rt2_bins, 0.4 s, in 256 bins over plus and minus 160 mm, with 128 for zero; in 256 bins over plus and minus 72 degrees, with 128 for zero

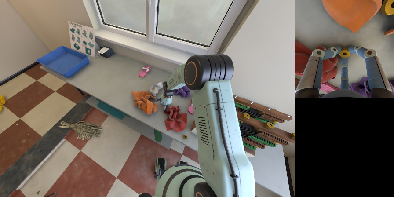R 480 139 16, 0 0 -100, 100 -10 0, 23, tips 0 -19 146, 17 10 146, -17 10 146. Base. Camera 42 220 774, 54 8 -84, 14 -99 0

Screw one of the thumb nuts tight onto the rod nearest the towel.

0 128 99 172 128 129 137 241 128 128 128 128 128 128 128 128 128 128 128 128
